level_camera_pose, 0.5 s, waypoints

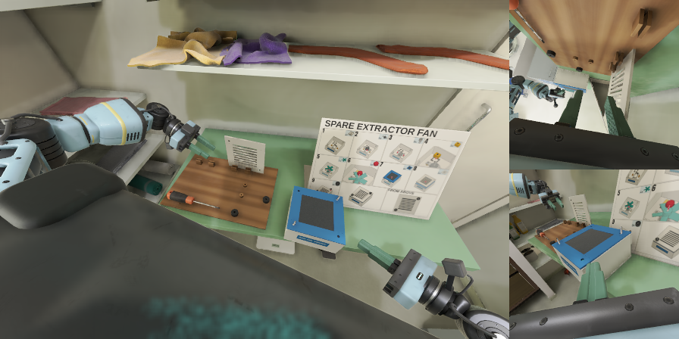R 285 461 149, -58 26 78, 80 0 60, 0. L -170 421 472, 81 52 -27, 32 0 95, 36. Base. Camera 1418, 0 74 67, 100 0 0
R571615287442526578580500560000 L458605368581552473532500595036 B500500500

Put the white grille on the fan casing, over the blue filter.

L465606382580553473532500595036
